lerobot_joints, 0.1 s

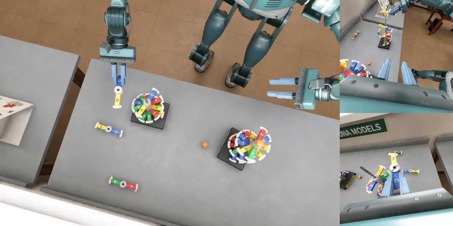R joints 106 52 -103 80 -81 40 0, 672 -270 276, 70 35 -62, 45 -89 0, 15. L joints 68 54 -31 102 -67 84 -27, 463 186 358, 21 -79 -58, -97 -25 0, 30. Torso joints 340. Base. Camera 834 18 1110, -18 -9 -98, -50 87 1
{"right_j1.pos": 106.4, "right_j2.pos": 51.9, "right_j3.pos": -102.6, "right_j4.pos": 79.7, "right_j5.pos": -80.6, "right_j6.pos": 40.3, "right_j7.pos": 0.5, "right_grip.pos": 13, "left_j1.pos": 68.1, "left_j2.pos": 54.3, "left_j3.pos": -31.3, "left_j4.pos": 102.1, "left_j5.pos": -67.0, "left_j6.pos": 84.1, "left_j7.pos": -26.6, "left_grip.pos": 27, "t1.pos": 340.4, "forward.pos": 0.0, "left.pos": 0.0, "turn_left.pos": 0.0}

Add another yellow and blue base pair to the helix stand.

{"right_j1.pos": 109.5, "right_j2.pos": 49.4, "right_j3.pos": -101.1, "right_j4.pos": 81.8, "right_j5.pos": -80.7, "right_j6.pos": 43.8, "right_j7.pos": 3.2, "right_grip.pos": 0, "left_j1.pos": 68.1, "left_j2.pos": 54.3, "left_j3.pos": -31.3, "left_j4.pos": 102.1, "left_j5.pos": -67.0, "left_j6.pos": 84.1, "left_j7.pos": -26.5, "left_grip.pos": 27, "t1.pos": 340.4, "forward.pos": 0.1, "left.pos": 0.0, "turn_left.pos": 0.0}
